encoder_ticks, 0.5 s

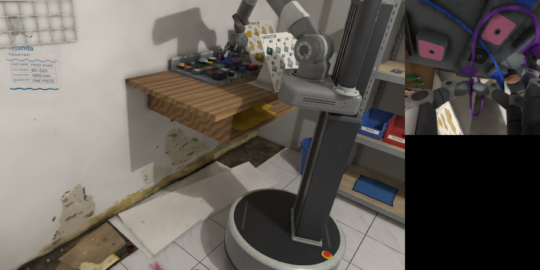R joints 39 49 -26 82 -6 28 -53, 427 -685 938, 3 -55 -83, 99 -9 9, 4, tips 0 -16 158, 30 95 176, 0 10 161, -30 94 177. Torso joints 753. Base. Camera 218 1287 1351, 18 -87 -45, -97 -23 7
2497,2606,1757,2976,1981,2362,1444,4,0,-16,158,30,95,176,0,10,161,-30,94,177,753,0,0,2048

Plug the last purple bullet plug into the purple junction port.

2493,2610,1753,2975,1969,2377,1435,0,0,2,146,30,94,176,0,-20,137,-30,94,177,753,0,0,2048
